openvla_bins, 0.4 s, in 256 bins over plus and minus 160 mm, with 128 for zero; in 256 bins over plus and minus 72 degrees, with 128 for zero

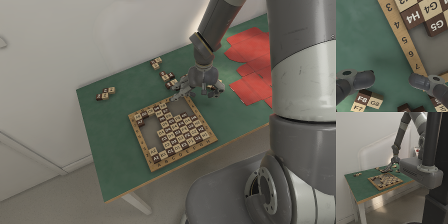R 142 -68 887, 9 55 83, -99 -4 14, 48, tips 0 -37 158, 30 123 159, 0 35 160, -30 124 158. Base. Camera 775, -12 -55 -83

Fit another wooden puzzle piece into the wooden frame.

147 97 148 121 96 80 81 128 128 128 128 128 128 128 128 128 128 128 128 128 128 128
